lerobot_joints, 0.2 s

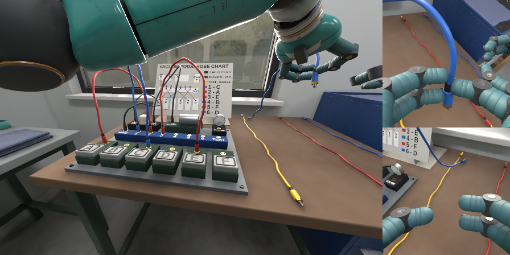R joints 9 75 10 115 -106 45 -83, 520 -391 229, 81 29 -50, 34 -94 0, 25, tips 0 -22 129, 12 20 130, -12 20 130. L joints 84 4 -49 73 -134 51 -53, 531 -293 251, 44 -75 -50, -74 -61 27, 3, tips 0 13 130, 12 -6 131, -12 -9 130. Torso joints 481. Base. Head 0 23. Camera 201 0 251, 92 0 -39, 0 -100 0
{"right_j1.pos": 9.0, "right_j2.pos": 74.6, "right_j3.pos": 9.9, "right_j4.pos": 114.6, "right_j5.pos": -106.2, "right_j6.pos": 45.4, "right_j7.pos": -83.5, "right_grip.pos": 20, "right_thumb_x.pos": 0.0, "right_thumb_y.pos": -21.8, "right_thumb_z.pos": 129.5, "right_index_x.pos": 11.5, "right_index_y.pos": 20.3, "right_index_z.pos": 130.4, "right_middle_x.pos": -11.5, "right_middle_y.pos": 20.2, "right_middle_z.pos": 130.5, "left_j1.pos": 83.9, "left_j2.pos": 4.2, "left_j3.pos": -48.8, "left_j4.pos": 73.1, "left_j5.pos": -133.9, "left_j6.pos": 51.1, "left_j7.pos": -52.8, "left_grip.pos": 2, "left_thumb_x.pos": 0.0, "left_thumb_y.pos": 12.7, "left_thumb_z.pos": 129.9, "left_index_x.pos": 11.5, "left_index_y.pos": -5.5, "left_index_z.pos": 131.2, "left_middle_x.pos": -11.5, "left_middle_y.pos": -8.6, "left_middle_z.pos": 130.0, "t1.pos": 480.5, "forward.pos": 0.0, "left.pos": 0.0, "turn_left.pos": 0.0, "pan.pos": 0.0, "tilt.pos": 23.1}

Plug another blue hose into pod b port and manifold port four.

{"right_j1.pos": -3.8, "right_j2.pos": 71.9, "right_j3.pos": 18.0, "right_j4.pos": 117.2, "right_j5.pos": -103.3, "right_j6.pos": 41.6, "right_j7.pos": -89.8, "right_grip.pos": 20, "right_thumb_x.pos": 0.0, "right_thumb_y.pos": -21.8, "right_thumb_z.pos": 130.3, "right_index_x.pos": 11.5, "right_index_y.pos": 21.0, "right_index_z.pos": 131.2, "right_middle_x.pos": -11.5, "right_middle_y.pos": 21.3, "right_middle_z.pos": 130.2, "left_j1.pos": 89.4, "left_j2.pos": 6.6, "left_j3.pos": -46.7, "left_j4.pos": 76.1, "left_j5.pos": -127.8, "left_j6.pos": 60.5, "left_j7.pos": -51.8, "left_grip.pos": 0, "left_thumb_x.pos": 0.0, "left_thumb_y.pos": 1.5, "left_thumb_z.pos": 122.9, "left_index_x.pos": 11.5, "left_index_y.pos": 5.5, "left_index_z.pos": 124.9, "left_middle_x.pos": -11.5, "left_middle_y.pos": -0.6, "left_middle_z.pos": 126.0, "t1.pos": 480.6, "forward.pos": 0.0, "left.pos": 0.0, "turn_left.pos": 0.0, "pan.pos": 0.0, "tilt.pos": 23.1}
